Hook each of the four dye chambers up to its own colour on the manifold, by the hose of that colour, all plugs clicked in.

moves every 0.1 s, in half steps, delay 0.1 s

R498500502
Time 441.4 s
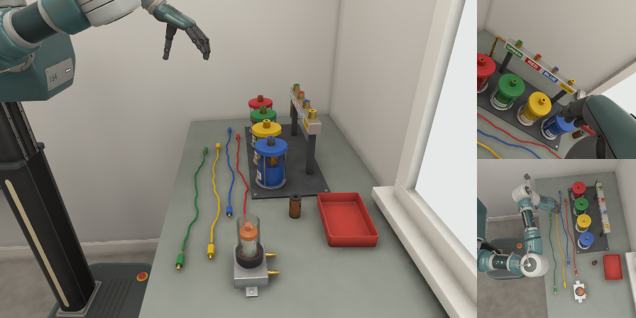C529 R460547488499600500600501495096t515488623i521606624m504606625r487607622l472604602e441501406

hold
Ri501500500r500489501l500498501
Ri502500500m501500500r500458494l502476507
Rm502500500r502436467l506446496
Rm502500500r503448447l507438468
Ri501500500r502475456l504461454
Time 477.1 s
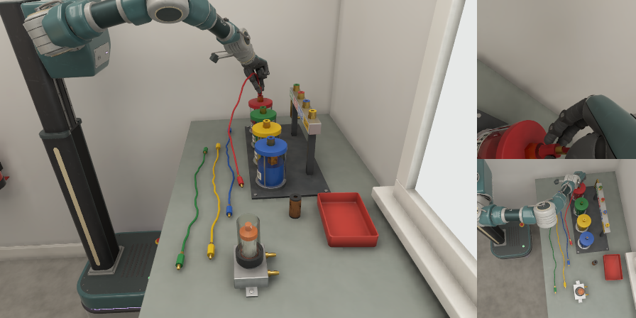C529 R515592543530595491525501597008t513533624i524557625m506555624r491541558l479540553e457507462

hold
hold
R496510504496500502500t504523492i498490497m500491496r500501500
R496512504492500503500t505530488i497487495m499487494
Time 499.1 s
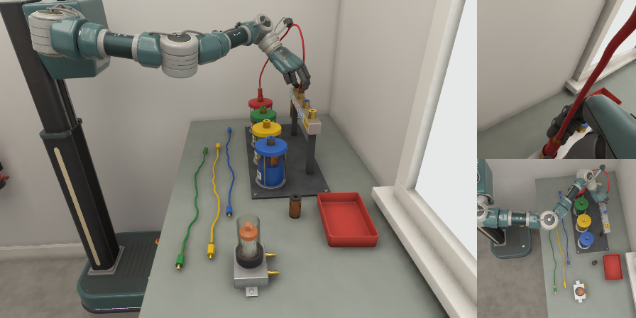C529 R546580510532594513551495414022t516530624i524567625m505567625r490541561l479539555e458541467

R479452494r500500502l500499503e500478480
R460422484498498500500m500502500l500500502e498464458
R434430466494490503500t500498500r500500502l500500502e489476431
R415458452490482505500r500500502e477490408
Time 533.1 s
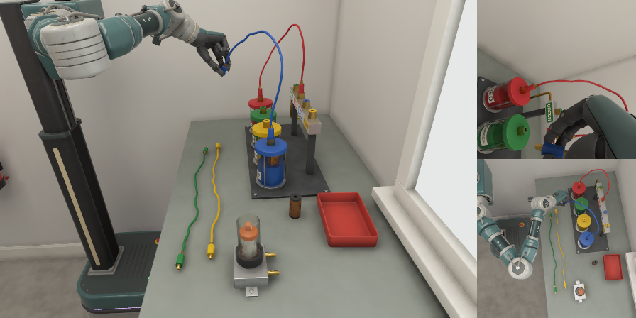C529 R486559498547587487548486586010t515534624i524558626m506558625r490542556l478541551e423524407

R606486478486490479500e519496514
R611498483486490479500e526500518
R611502483486490479500e530500523
R609506483486490479500e535504529
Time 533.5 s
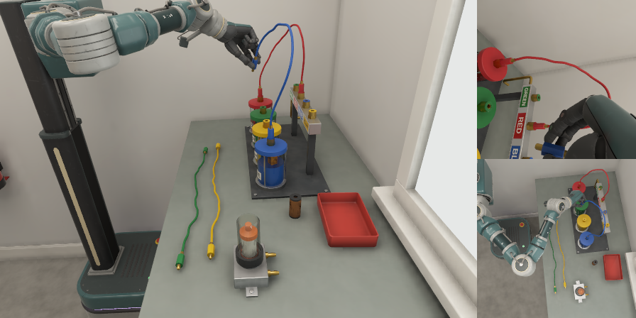C529 R511556492560578483540489591010t515534624i524558626m506558625r490542556l478541551e427522409

R609510483486490477500e533508527
R605528488486490477500
R598550491486490477500
R580578496486488479500
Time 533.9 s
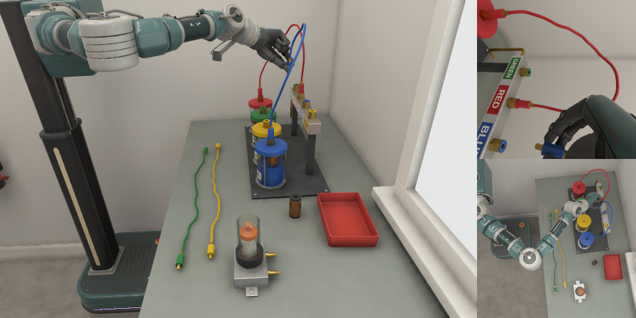C529 R535560489573565480531493595010t515534624i524558626m506558625r490542556l478541551e434524416

R560590500486490479500
R530562503491494487500
Ri497486494r500501500l500500499
hold
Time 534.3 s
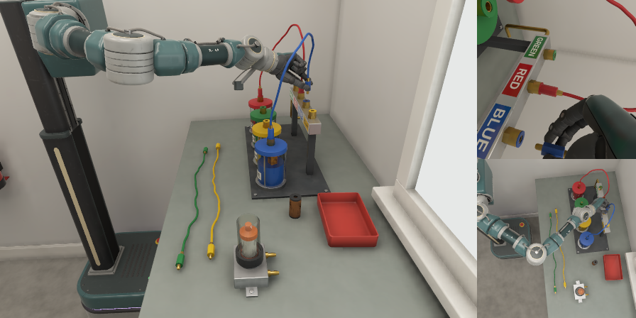C529 R547574488581555480525498597010t515534624i524558626m506558625r490542556l478541551e440532423

hold
hold
hold
R498502504
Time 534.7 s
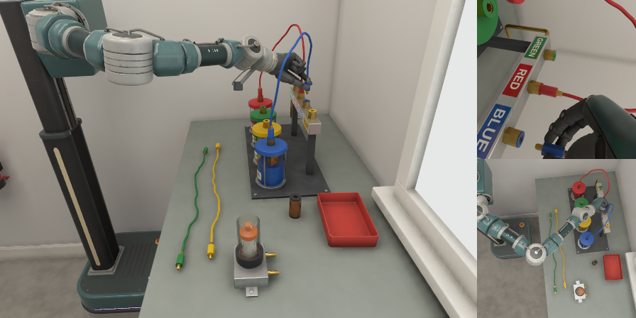C529 R547574488581555480525498597010t515533624i524558625m506558625r490543556l478541551e440533422

hold
hold
hold
hold
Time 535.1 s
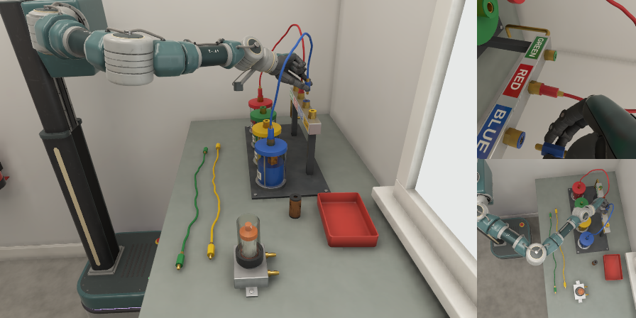C529 R547574488581555480525498597010t515533624i524558625m506558625r490543556l478541551e440533423

R498514504502500500500
R499526506
R498524504502500500500
R498514504
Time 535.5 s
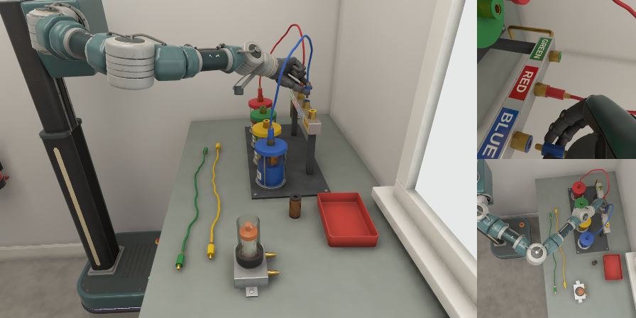C529 R547578489581556481525496597010t515533624i524558625m506558625r490543556l478541551e440535423

R498508502
R496508502
R496508502
R496512502
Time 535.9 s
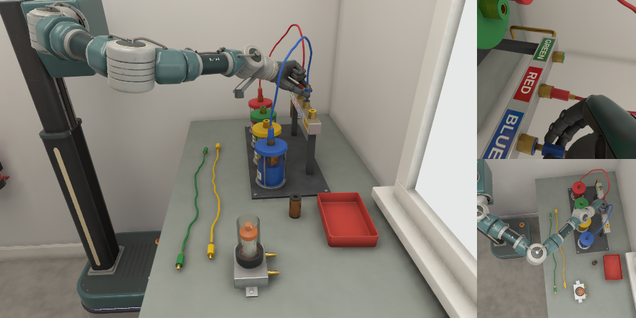C529 R547579489581555481525496597010t515533624i524558625m506558625r490543556l478541551e440537423

R496518500
R498524498
R498524498
Rt506525490
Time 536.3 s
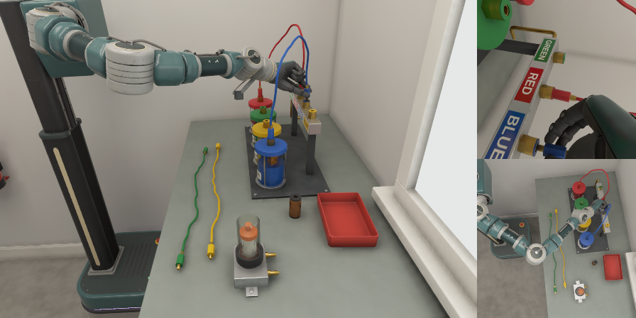C529 R547580489582554482525495597009t513534624i524558625m505558625r490543556l478541551e440538424

R500518498
R500510500
hold
hold
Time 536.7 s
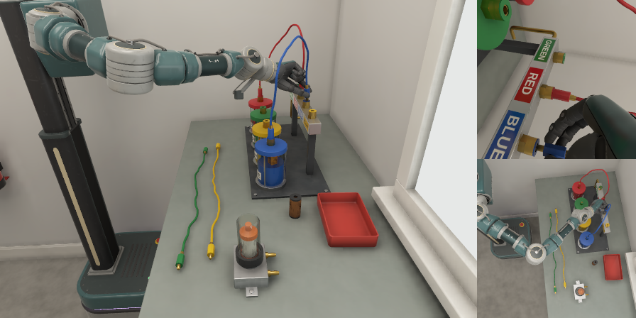C529 R547580489581555482525495597010t513534624i524558625m505558625r490543556l478541551e440538424

hold
R498510500t507525490
R498502500500500502500
R498482500504500504500
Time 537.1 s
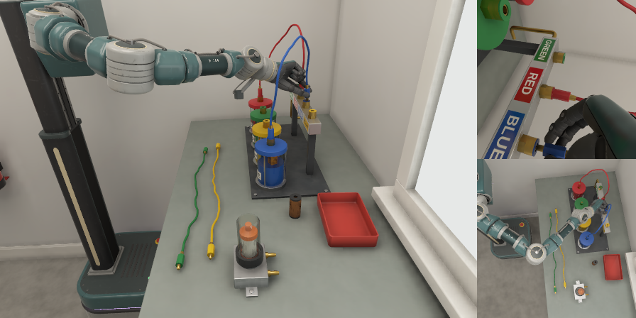C529 R547580489581555482525495597010t514533624i524558625m505558625r490543556l478541551e440537424

R498470500506500503500
R496474502
R494488505
hold
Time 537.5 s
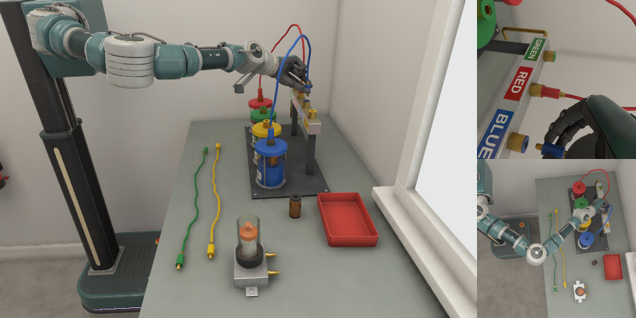C529 R547576489580557483525493597010t516533624i524558625m506558625r490543556l478541551e440534423

Ri496485494m500489494
hold
hold
R496498500
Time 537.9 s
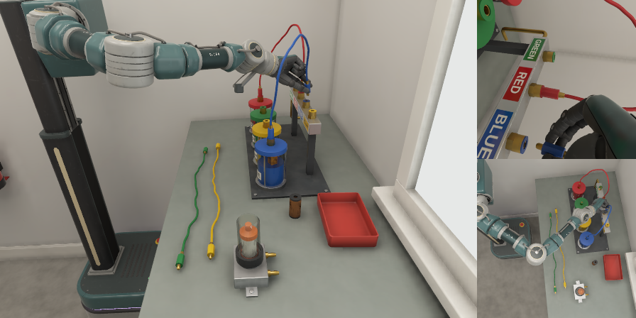C529 R547576489580557483525493597010t517533624i522559625m506557625r490543556l478541551e440534423

R496496500
hold
Rt502525490i499485494m500490495
hold
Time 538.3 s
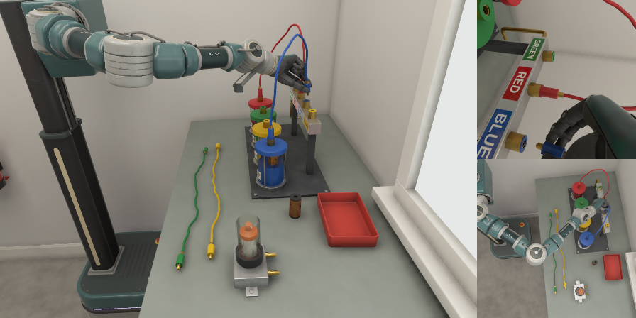C529 R547575489580557483525493597010t517533624i522559625m506557625r490543556l478541551e440534423

hold
hold
hold
R499508506486500517500
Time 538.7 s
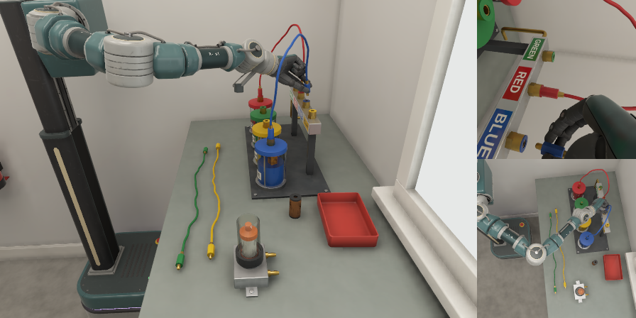C529 R547575489580557483525493597010t517533624i524559625m507558625r490543556l478541551e440534423

R501516508473500531500
R501510508478498522500
R496512504
R494510499t501525490i497485494
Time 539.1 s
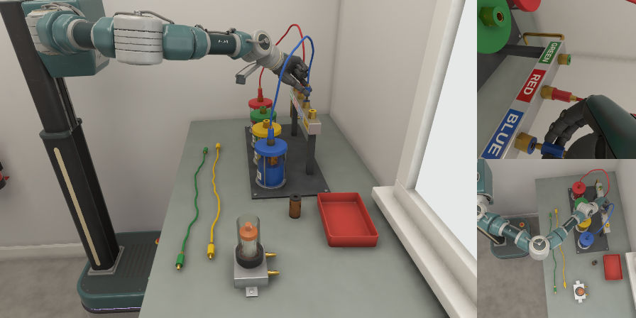C529 R547579489571566475524510596010t517533624i524559625m507558625r490543556l478541551e445525428

R496510500
R496508502
R494510503
R496516500
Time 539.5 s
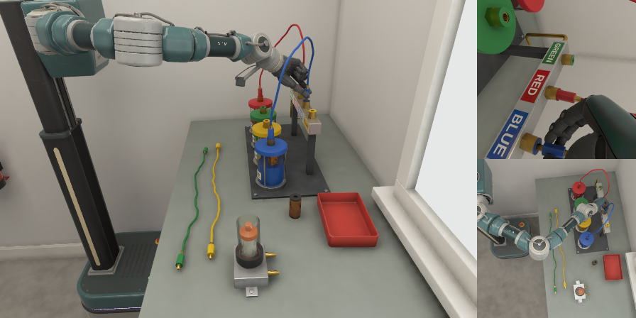C529 R547580489572565475524510597010t514534624i524558625m507559625r490543556l478541551e445526428

R498520498
R498520496t504526490i498488495m498487494
hold
R498508496
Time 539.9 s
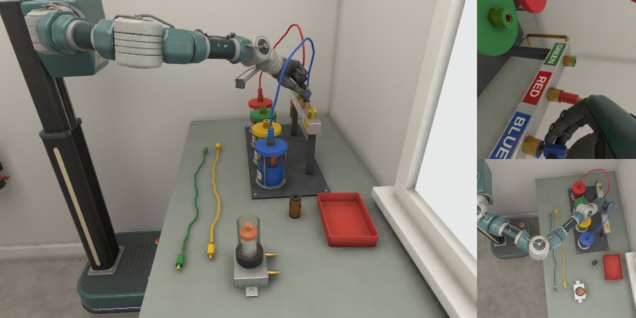C529 R547581489572565476524509597009t512534624i524558625m506560625r490543556l478541551e445527429

R498502498
R498500498
hold
hold
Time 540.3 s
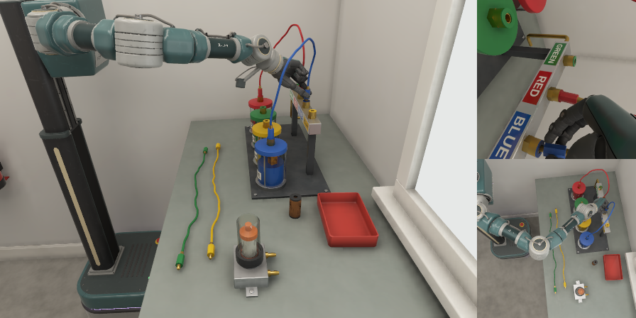C529 R547581489571566476524510597009t512534624i524558625m506560625r490543556l478541551e445526429

R496498502500500500500
hold
hold
hold
Rt504524491i497488496
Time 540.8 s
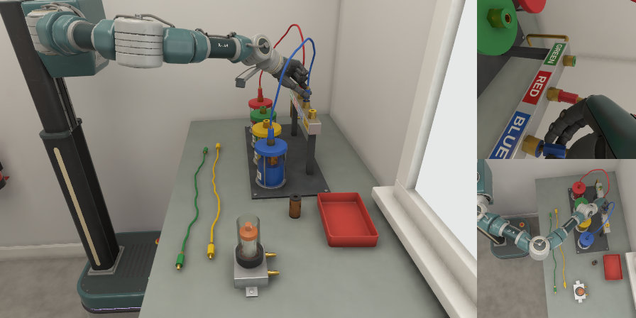C529 R547581489571566476524509597010t513534624i524558625m506560625r490543556l478541551e445526428

Rt502512496i499494498m500494497
Rt500499500i501500500m500500501
Ri500501500m500501500
Rt500499500i500502500m500501500
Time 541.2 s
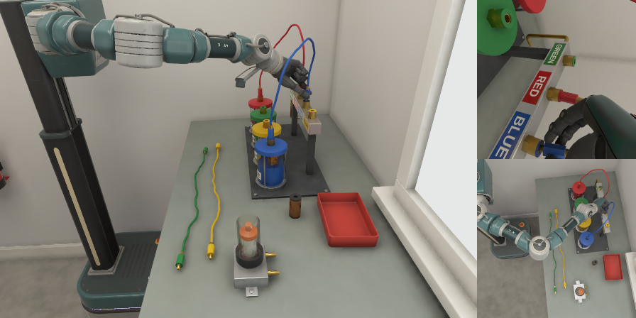C529 R547581489571566476524509597012t513533624i525559625m506561626r490543556l478541551e445526428

Rt500499500i499502500m500502499
Rt500497500i500503500m500503500
Rt500496500i500504500m500504500
Rt500497500i500502500
Rt501499500i500501500m500501500r500499502l501499503
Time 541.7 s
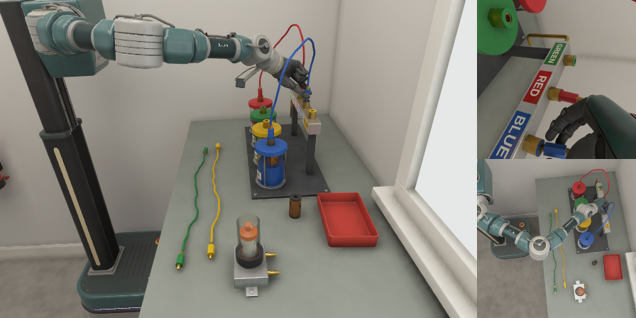C529 R547581489571566476524510597020t512529624i524564625m506565626r490543556l478541551e445526428

Rt502500500r500498506l500499503
R498494500509502507500i500501500r500499505l501498506
R502484496522502522500r500499503l500499503
R502482496522502522500t501500500r500500502
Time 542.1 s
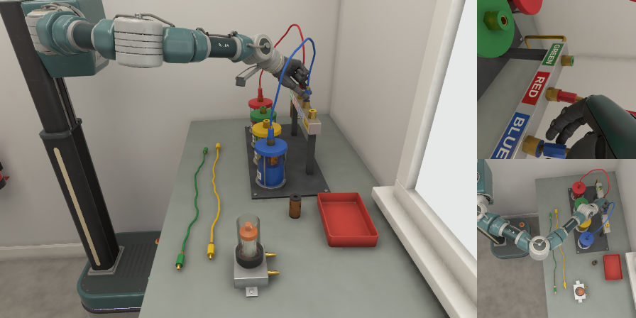C529 R547581489568570478525506597021t514529624i524564625m506565626r490541561l478540555e445526428

R500488500513500511500r500500502l500500502
R496498502m500499499r500500502
Rr500500502
Rr500500502l501500502
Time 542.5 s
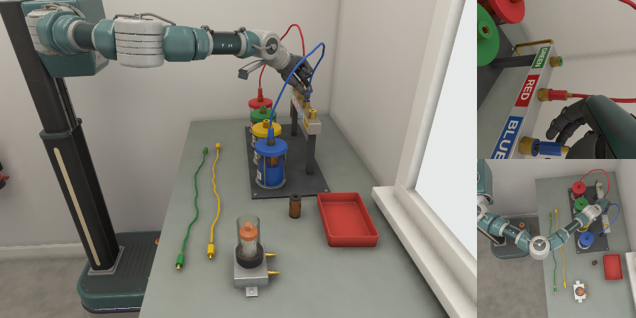C529 R547579488562577484525500597021t515529624i524565625m506565626r490541563l478539557e445526429

R496498504498500500500
R501498508488500501500r500499501
R505496510476500504500m501499500r500499501
R505496510480500506500
